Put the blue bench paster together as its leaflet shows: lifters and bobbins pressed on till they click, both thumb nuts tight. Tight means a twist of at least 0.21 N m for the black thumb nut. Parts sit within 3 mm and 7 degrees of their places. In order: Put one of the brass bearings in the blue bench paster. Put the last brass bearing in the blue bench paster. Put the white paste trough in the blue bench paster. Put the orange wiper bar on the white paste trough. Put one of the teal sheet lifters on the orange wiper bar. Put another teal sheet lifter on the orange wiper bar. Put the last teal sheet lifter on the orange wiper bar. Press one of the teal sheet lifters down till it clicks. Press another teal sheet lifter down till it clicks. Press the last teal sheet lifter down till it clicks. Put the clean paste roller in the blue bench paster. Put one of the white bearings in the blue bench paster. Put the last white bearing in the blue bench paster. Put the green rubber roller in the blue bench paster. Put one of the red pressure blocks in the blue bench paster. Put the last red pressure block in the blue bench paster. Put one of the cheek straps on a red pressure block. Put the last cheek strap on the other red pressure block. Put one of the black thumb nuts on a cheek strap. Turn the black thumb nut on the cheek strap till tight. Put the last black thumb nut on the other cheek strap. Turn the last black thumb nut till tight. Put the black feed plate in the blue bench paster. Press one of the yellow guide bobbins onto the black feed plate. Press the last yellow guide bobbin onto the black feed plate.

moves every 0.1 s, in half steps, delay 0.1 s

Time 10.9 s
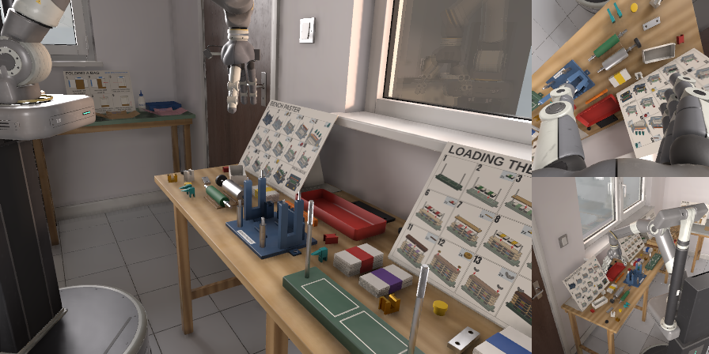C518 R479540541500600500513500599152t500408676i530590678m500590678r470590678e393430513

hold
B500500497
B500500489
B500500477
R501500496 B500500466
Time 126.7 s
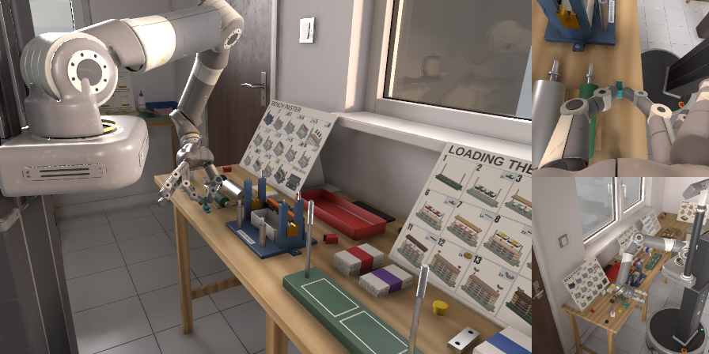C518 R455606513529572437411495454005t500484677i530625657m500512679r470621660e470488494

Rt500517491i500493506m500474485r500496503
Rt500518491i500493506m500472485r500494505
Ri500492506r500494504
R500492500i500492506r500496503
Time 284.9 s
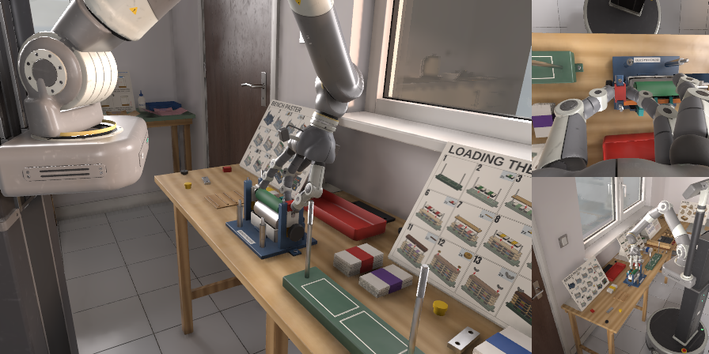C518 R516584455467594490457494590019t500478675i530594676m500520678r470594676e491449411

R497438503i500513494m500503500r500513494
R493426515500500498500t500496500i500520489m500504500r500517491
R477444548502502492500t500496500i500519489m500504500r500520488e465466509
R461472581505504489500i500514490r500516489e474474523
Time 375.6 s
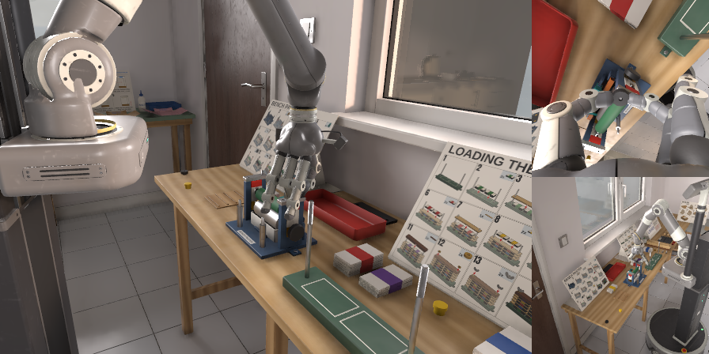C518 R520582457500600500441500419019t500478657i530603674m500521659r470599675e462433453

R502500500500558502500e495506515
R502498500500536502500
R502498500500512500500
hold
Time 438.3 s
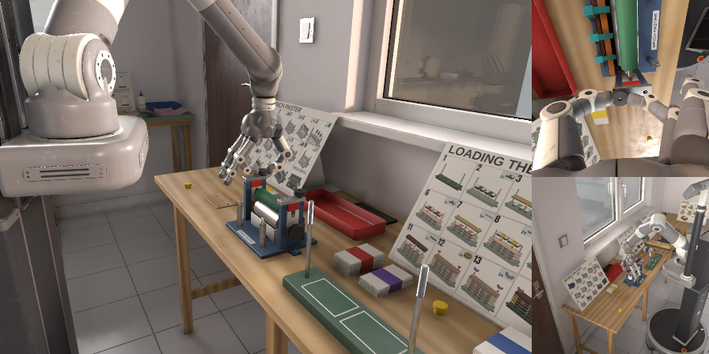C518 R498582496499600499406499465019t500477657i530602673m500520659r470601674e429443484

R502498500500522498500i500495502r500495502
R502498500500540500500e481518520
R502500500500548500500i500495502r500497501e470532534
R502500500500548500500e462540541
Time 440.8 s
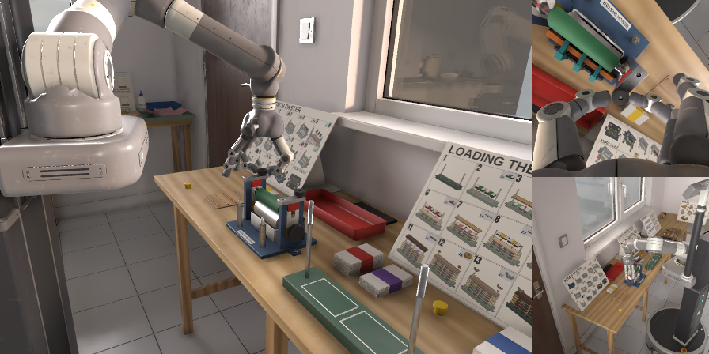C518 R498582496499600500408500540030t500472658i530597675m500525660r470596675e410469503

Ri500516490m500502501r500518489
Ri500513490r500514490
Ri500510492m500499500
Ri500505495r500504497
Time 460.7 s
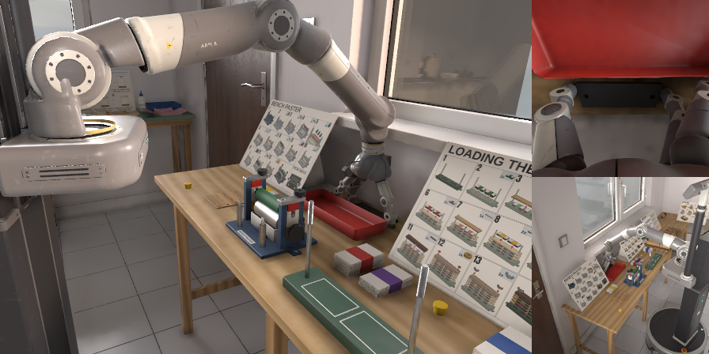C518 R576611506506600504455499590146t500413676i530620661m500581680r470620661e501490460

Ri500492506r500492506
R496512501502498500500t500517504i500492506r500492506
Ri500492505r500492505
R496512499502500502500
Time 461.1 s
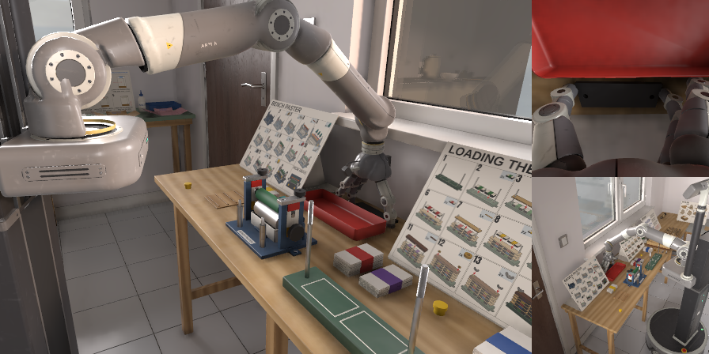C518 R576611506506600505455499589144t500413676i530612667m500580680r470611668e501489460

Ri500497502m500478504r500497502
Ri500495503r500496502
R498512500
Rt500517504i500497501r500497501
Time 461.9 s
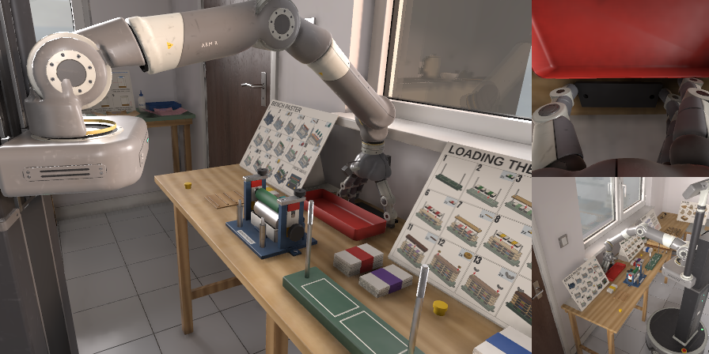C518 R576611506506600504455498589144t500414676i530601674m500580680r470600674e501489460

R498472498500500500500
R498480498i500498501r500498501
Ri500497501
R500496500
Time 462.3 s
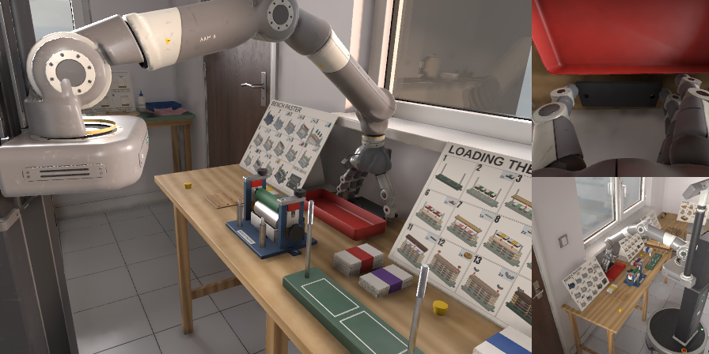C518 R575605505506600505455498589143t500414676i530598675m500581679r470595676e500484459

hold
hold
hold
hold
R495482497
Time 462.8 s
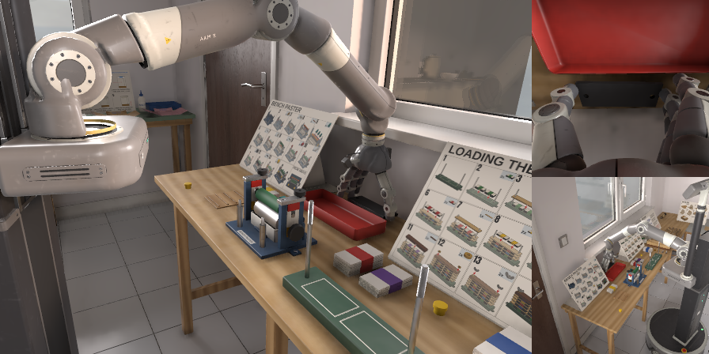C518 R575605506505600505455498589143t500414676i530595676m500581679r470595676e500484459

R487462493e484458498
R478438487
R471420485
R468408480
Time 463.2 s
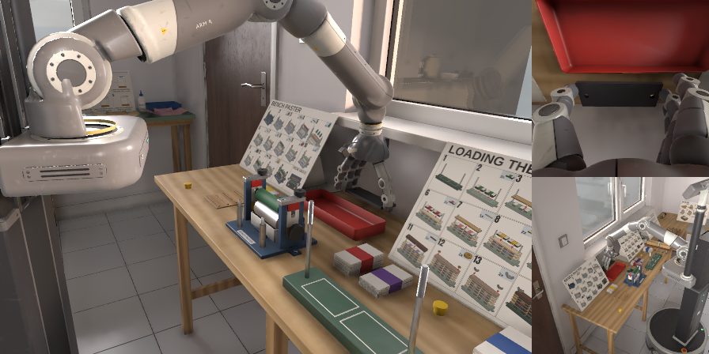C518 R572595504506600505455498589143t500414676i530595676m500581679r470595676e497476458

R464404480
R458408478
R448414474
R435426469
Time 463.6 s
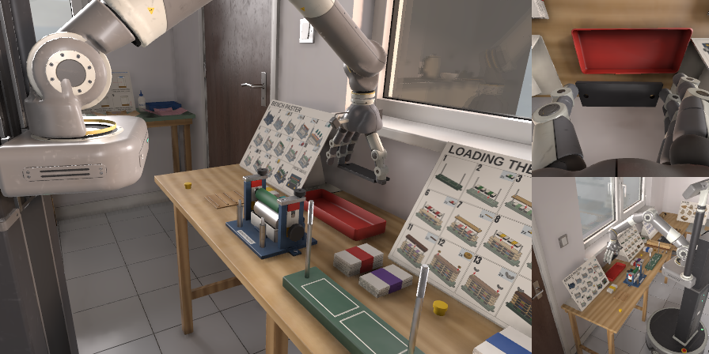C518 R563575499506600505455498589143t500414676i530595676m500581679r470595676e488456453

R426438465
R417456461
R409474457
R405488456498498502500
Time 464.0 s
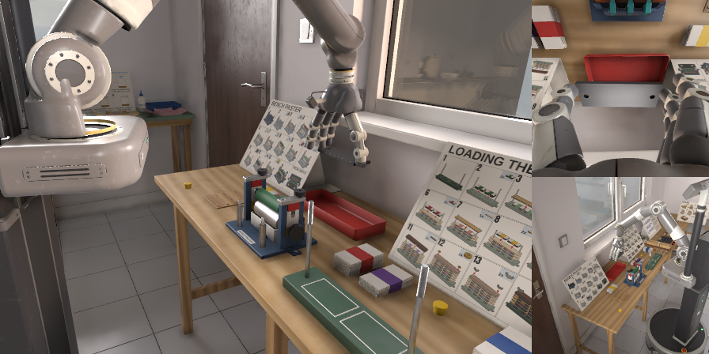C518 R543562490506600505455498589143t500414676i530595676m500581679r470595676e471435443

R405496456
R405500456
R405500456
R405498458
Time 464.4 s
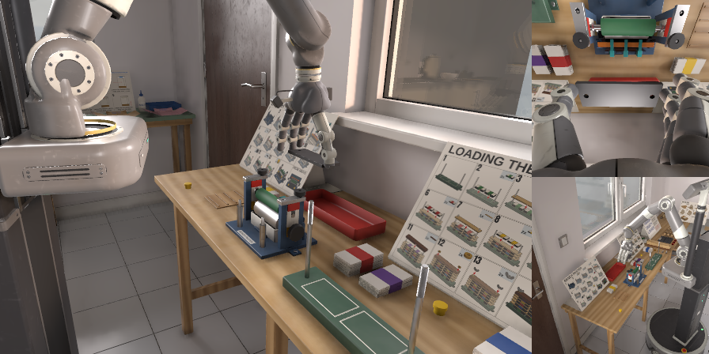C518 R525562481506600505454499589143t500414676i530595676m500581679r470595676e461428438

R405500458
R405504456498498502500
R407510457
R412526462
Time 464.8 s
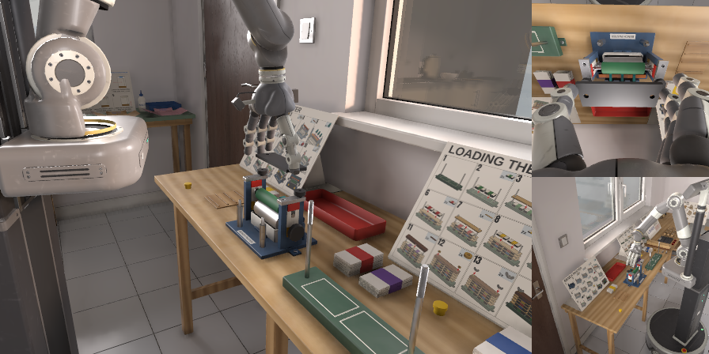C518 R501563470507600504454499589143t500414676i530595676m500581679r470595676e444419430

R422544466
R450566476
R476578488e552522540
R491574496
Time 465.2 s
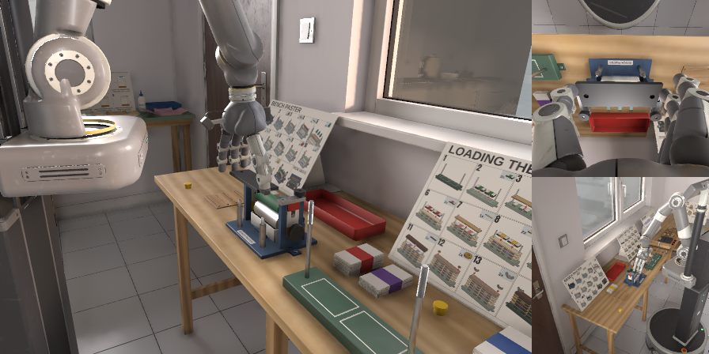C518 R489575465506600504454499589143t500414676i530595676m500581679r470595676e444419431

R498558500500498500500
R502540500
R504526501
R502512500
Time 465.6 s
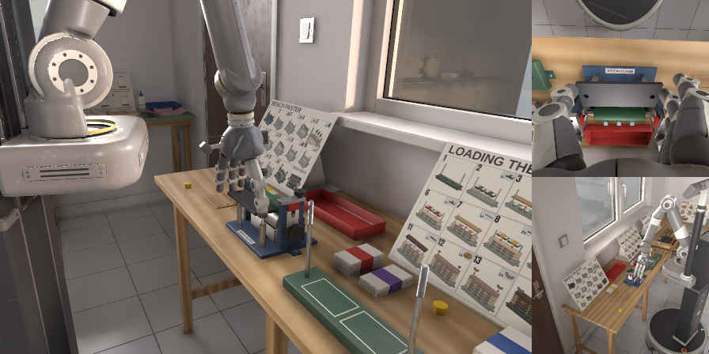C518 R488587465505600504452499588143t500414676i530595676m500581679r470596676e455425439

R500504500
hold
hold
hold
R502506502498504500500
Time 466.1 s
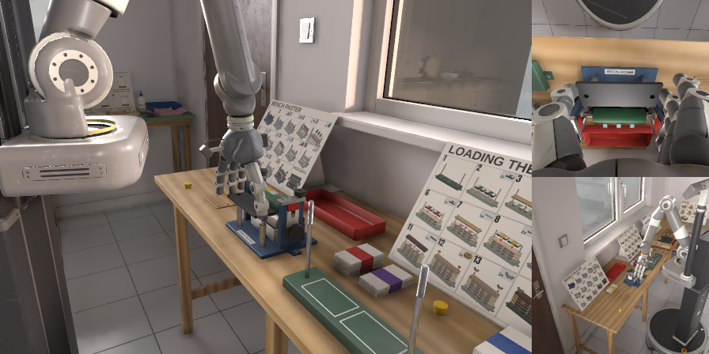C518 R488588465506600504452499588143t500414676i530595676m500581679r470596676e457426440

R503512503
R503514503
R503514503
R503516503
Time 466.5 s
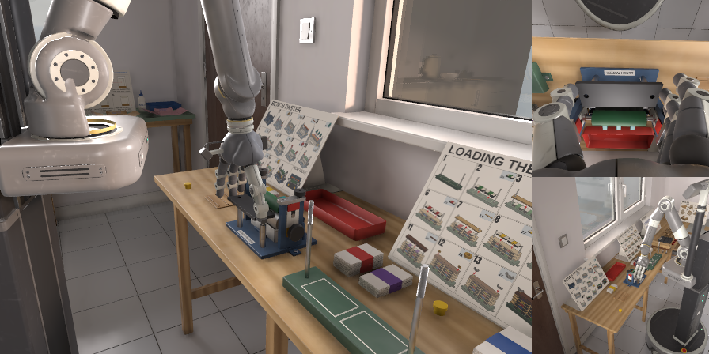C518 R488590465506600504453499588143t500414676i530595676m500581679r470596676e458427443

R504516501
R502514500
R502512500
R502508500
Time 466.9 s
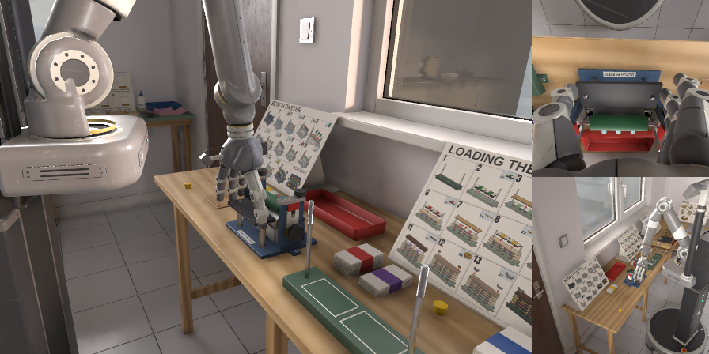C518 R488593465506600504453499588143t500414676i530595676m500581679r470596676e461430445

R502504500498504500500
hold
hold
Rt500512503m500483503
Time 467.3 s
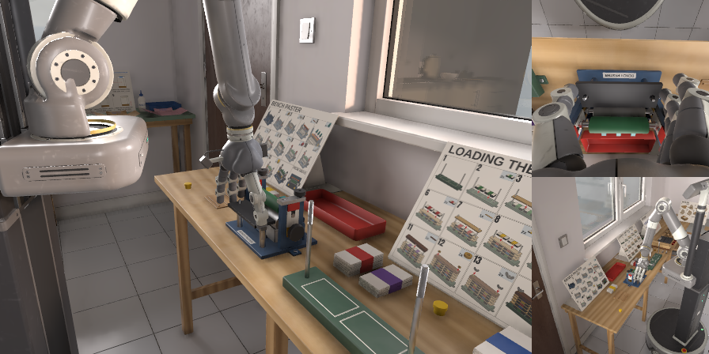C518 R488594465506600504453499588144t500414676i530595676m500581679r470596676e461430445

Rt500504501m500494501r500499500
Rt500499500m500501500r500499500
Rt500498500m500502500r500500501
Rt500497500m500503501r500500501
R504498501t500496501m500504501
R504482501t500496500r500500499
R501466504m500501500r500499500
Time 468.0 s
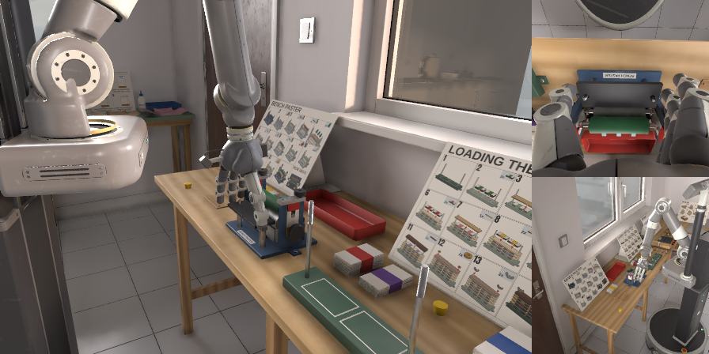C518 R488594465506600504453500588152t500410676i530595676m500586679r470597676e461430446

R494456519500510500500m500499500r500501499
R483460537502518502500t500504500i500530481m500499498r500530480
R472482559502528502500t500512500m500492498
R464504578502536502500t500512500m500491499
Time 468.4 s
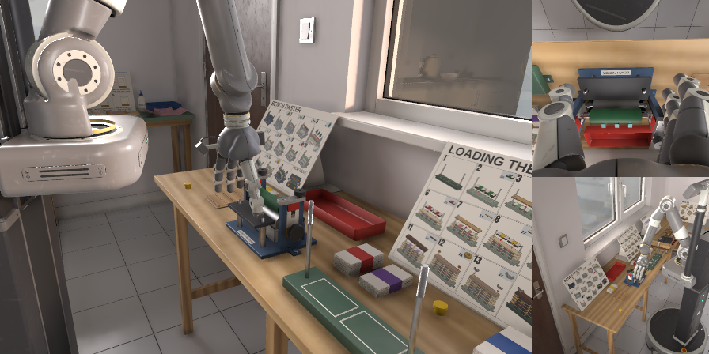C518 R485586469506600503458500591152t500409676i530601673m500586680r470599674e453425443

R453516584502536502500t500510499m500490499
R451516581502536502500t500507500m500489500
R451516579502536502500t500506500m500489500
R453518582502534500500t500506500m500488500
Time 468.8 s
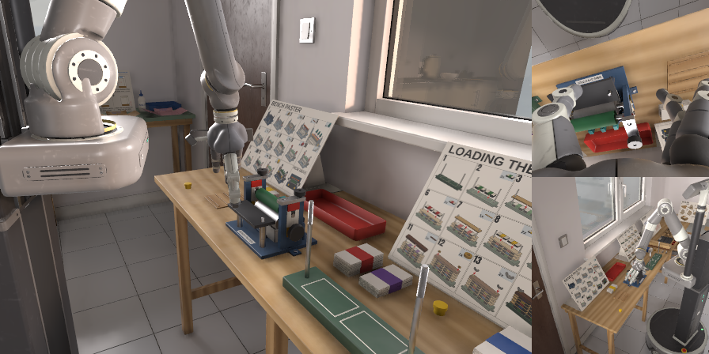C518 R475589489505600502488498599125t500423676i530624657m500571678r470624657e444429460

R453518582502534500500t500507500m500489500
R451516579502534502500t500508500m500489500e454524557
R451516579502534502500t500508500m500488500
R453516582504534501500t500509500m500488500
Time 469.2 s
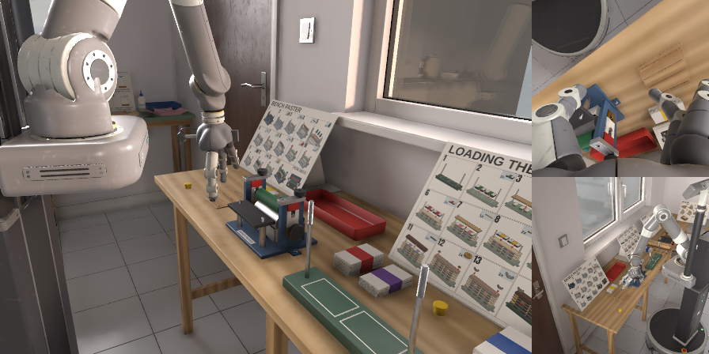C518 R464593507505600501516498599104t500430676i530625657m500558678r470624657e434435474

R453516580504534501500t500509500m500488497
R453516580502534502500t500509500m500488491
R453518580502534502500t500509499m500488485
R451518581502534500500t500510499m500488485
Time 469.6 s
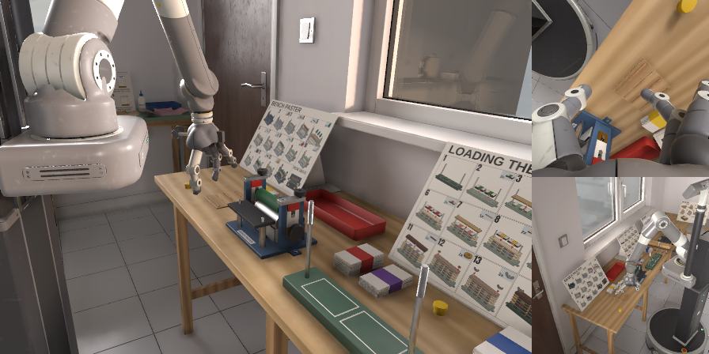C518 R455596523504600501539497592082t500439676i530625657m500544675r470624657e426440482

R453516580504534501500t500510499m500490490
R453516580504534501500t500511496m500497496
R456518578502534500500t500512489m500497499
R457518574502532502500t500512485m500498500
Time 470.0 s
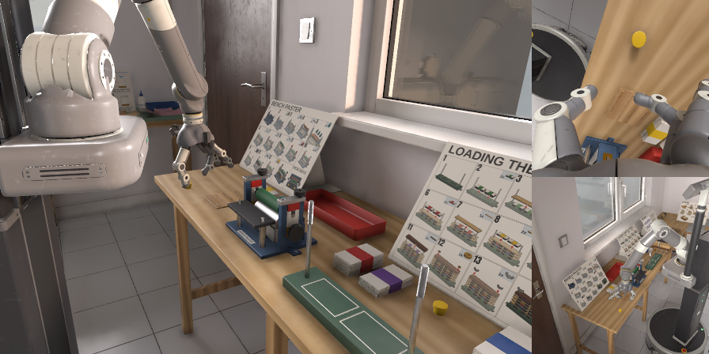C518 R444600541504600501563497578058t500450675i530625657m500531660r470624657e415449491

R461516563503526503500t500513486e461540526
R473514549504520501500t500510492m500499500e465534519
R481512531502514500500t500500503i500499501m500496499r500499501e483524513
R490512516t500494504i500500499m500499500r500501500
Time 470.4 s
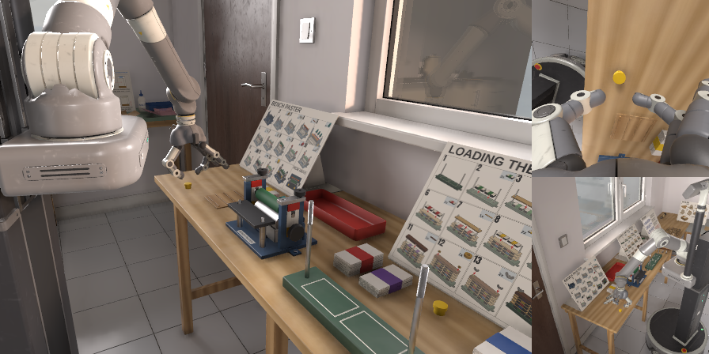C518 R436604555503600501578497563040t500466659i530625657m500530660r470624657e406459497

R496508507502502500500t500499499
Rt500503496
Ri500503497m500501500
Rt500503498
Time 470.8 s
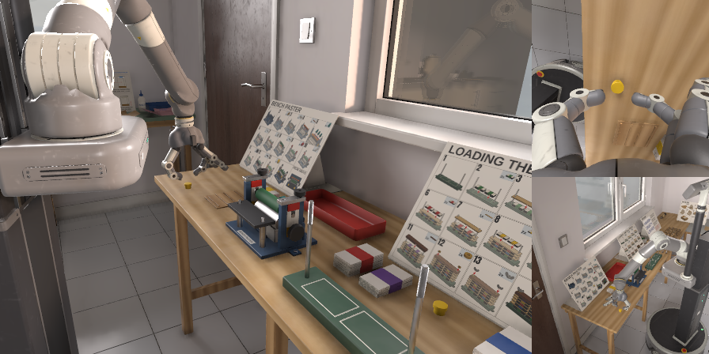C518 R435606558503600501580497560040t500464660i530620661m500528660r470626656e405461499

Rt500503499m500499500
Rm500501500
hold
Rt500501500i500505496m500501500
R500502500
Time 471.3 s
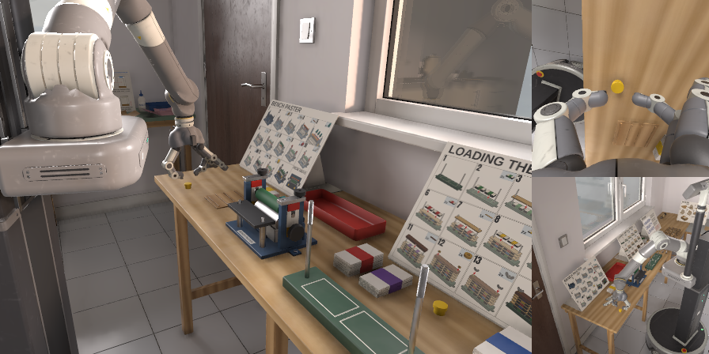C518 R435605558502600502580497560038t500468658i530621660m500529660r470625657e405461498

R497512497500498500500
R495524497i500501499
R497532497500498498500
R500534500
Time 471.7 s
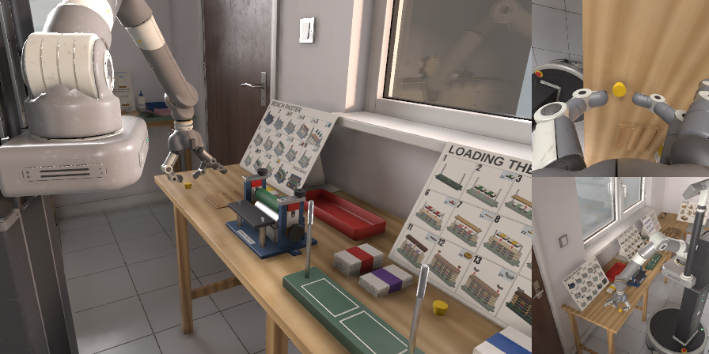C518 R434609557503600502579497561037t500468658i530625657m500529660r470625657e405463499

R500528500
R500520500t500504500m500496500
Rt500512500m500488500
Rm500488500
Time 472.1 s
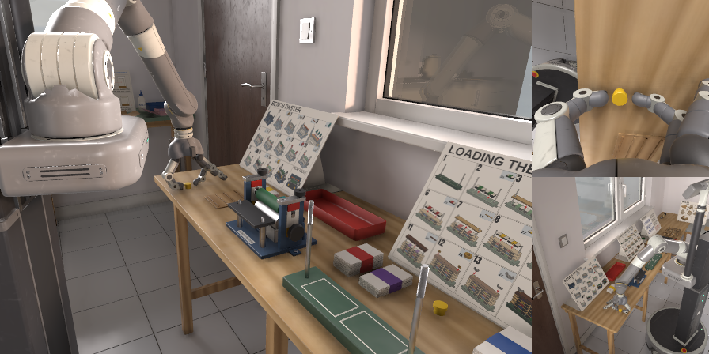C518 R434615557503600502579496561034t500470658i530624657m500527660r470625657e406467502

Rt500500499m500499499
Rt500502498i500497502m500494496r500497502
Rt500506495i500494505m500486491r500494505
Rt500511494i500493506m500481490r500492506
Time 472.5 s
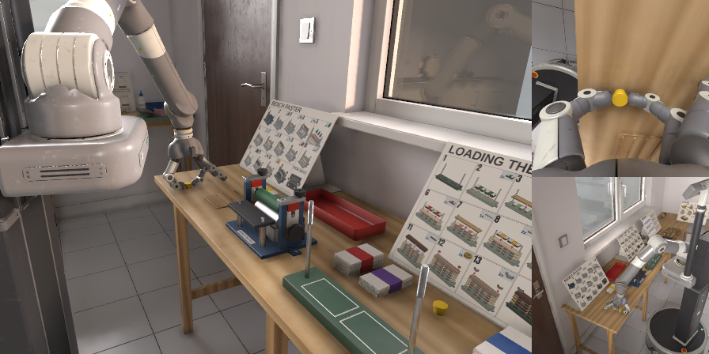C518 R434615557503600502579496561021t500476657i530622659m500520659r470623658e406467502

Ri500492506m500484492r500492506
Rt500512495i500492506m500483492r500492506
Ri500492506r500492505
Ri500492505m500482492r500492505
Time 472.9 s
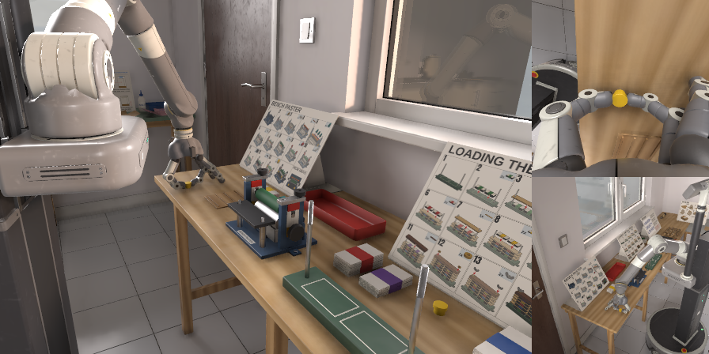C518 R434615557503600502579496561018t500477656i530613666m500519658r470614665e406467502

R500492500i500492505r500492505
R500482500i500492505r500492505
R500474498i500492505r500492505
R500472498i500492504r500492504
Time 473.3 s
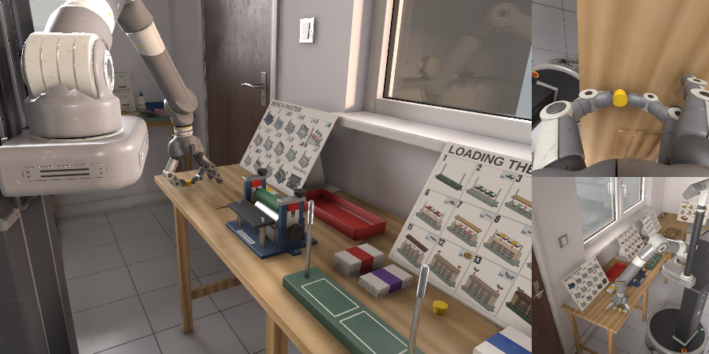C518 R434612557503600502579496561018t500477657i530605672m500519659r470604671e406466501

R500476500i500495502r500491504
R500484500
R500492500i500496501
hold
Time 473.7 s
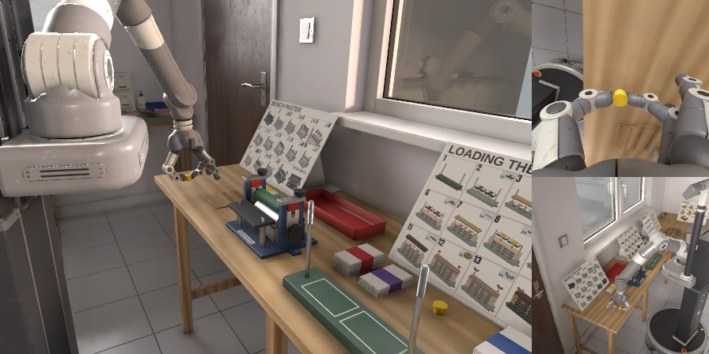C518 R434608557503600502579496561018t500477657i530598675m500519659r470595676e405462499

hold
hold
R500480498
R500456500
R500430500
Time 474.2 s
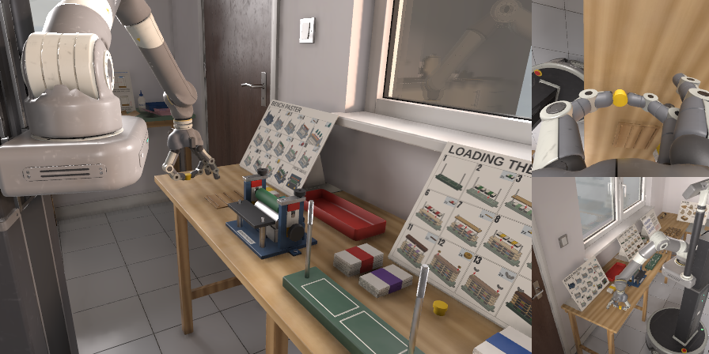C518 R434604557503600502579496561018t500477657i530594676m500519659r470594676e405459497

R498410498
R501398496500502500500
R506396491498504500500
R516402475498512502500e493446449
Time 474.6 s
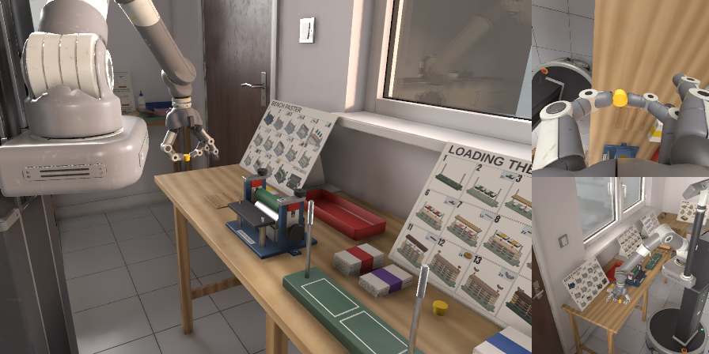C518 R434587557503600503580496561018t500477657i530594676m500519659r470594676e404449490

R529414455498522502500
R541436437498530500500
R547462427498534500500
R548482423498536502500
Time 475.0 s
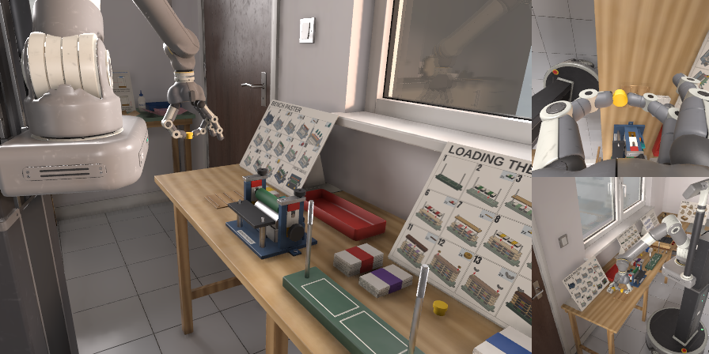C518 R440568548503600502588496548018t500477657i530594676m500519659r470594676e404437477

R549494421498538502500
R550498421500538500500
R550498423500536500500
R548500423498536500500
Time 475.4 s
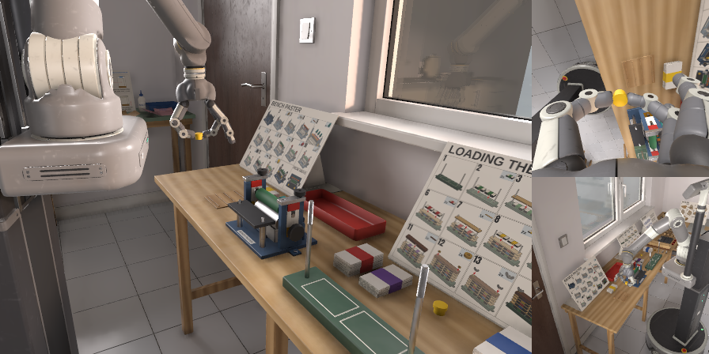C518 R452566528503600502598497517018t500477657i530594676m500519659r470594676e408429467

R549500421498536500500e509486479
R548500423498536500500e509488479
R548500423498536500500e515488481
R550500423500536500500e517488479
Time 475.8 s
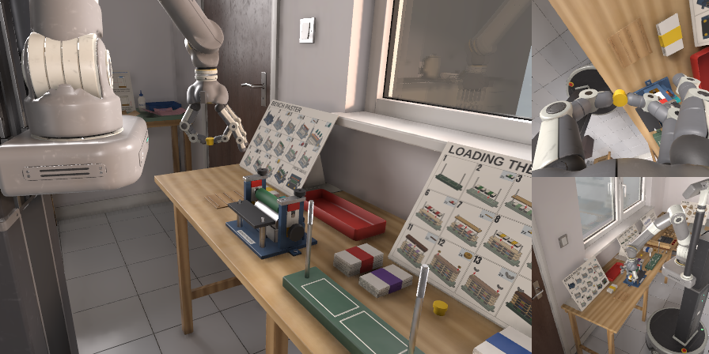C518 R462566513503600500600497493018t500477657i530594676m500519659r470594676e410427463

R548498423500536500500e517490481
R548498423498536500500
R548500423498536500500
R548502423498536500500
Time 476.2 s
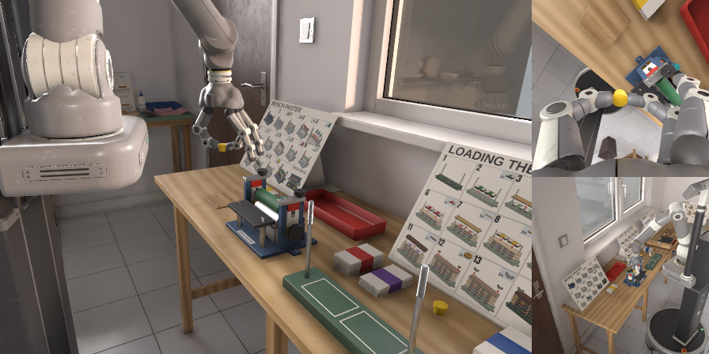C518 R473565495502600500594498465018t500477657i530594676m500519659r470594676e415424459

R550500423500536500500
R550498423500536500500
R548500423498536500500
R548504423498536500500
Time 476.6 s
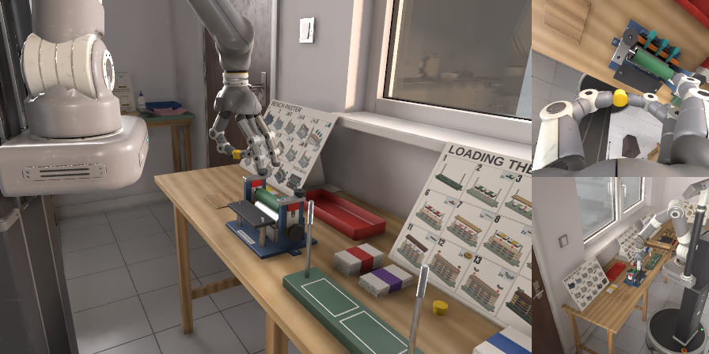C518 R484566478502600500580499440018t500477657i530594676m500519659r470594676e420423456

R550508423500536500500e531510515
R550522423500536500500e543518526
R545538428498532500500
R532562450498522500500
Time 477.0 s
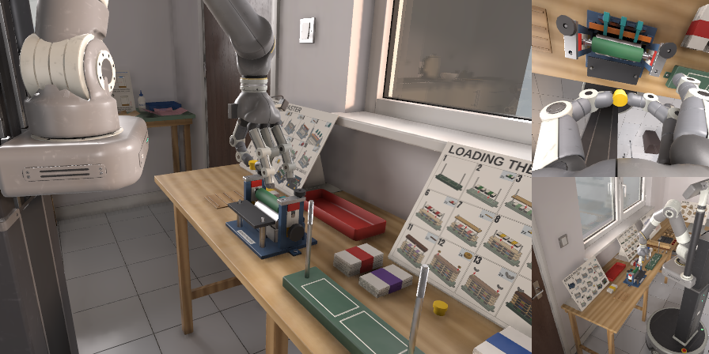C518 R495568461501600499560499420018t500477657i530594676m500519659r470594676e429425459

R519580471500514498500
R507578487
R501562496
R498542502
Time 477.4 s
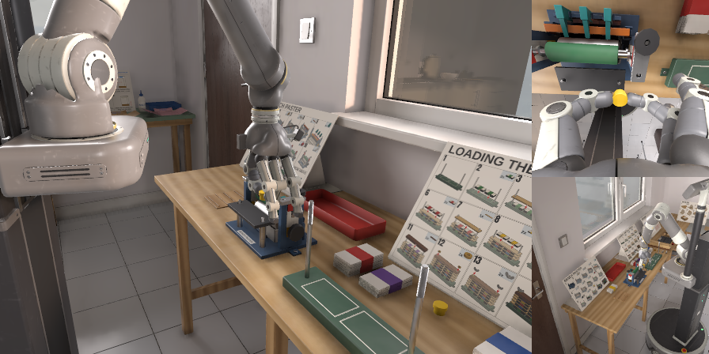C518 R500584453500600499549499413018t500477657i530594676m500519659r470594676e445433467

R498526502
R500512502500500500500
R500504500
hold
